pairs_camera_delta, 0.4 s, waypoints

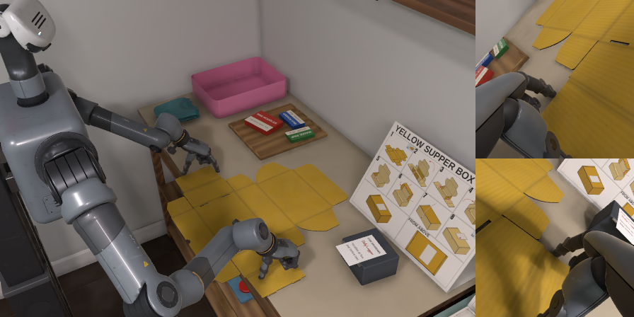R 121 310 1406, 0 82 58, 89 -27 38, 71, tips 17 -13 122, 29 105 123, 6 44 75, -13 40 67. L -133 40 1784, 0 80 61, -98 13 -17, 72, tips 17 13 122, 29 -106 123, 6 -44 75, -13 -41 67. Base. Camera 1123, -6 -79 -61

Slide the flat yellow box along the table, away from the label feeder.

R: position x=-17 y=+8 z=-5 rotation rx=+0.0 ry=+0.1 rz=+0.2 grip=-5 thumb thumb_x=+0 thumb_y=+0 thumb_z=+0 index index_x=-1 index_y=-10 index_z=+3 middle middle_x=+0 middle_y=+0 middle_z=+0 ring ring_x=+0 ring_y=+0 ring_z=+0 | L: position x=-1 y=+1 z=+1 rotation rx=-0.2 ry=-0.3 rz=+0.4 grip=-5 thumb thumb_x=+0 thumb_y=+0 thumb_z=+0 index index_x=-1 index_y=+11 index_z=+3 middle middle_x=+0 middle_y=+0 middle_z=+0 ring ring_x=+0 ring_y=+0 ring_z=+0 | base forward=+0 left=+0 turn_left=+0.0
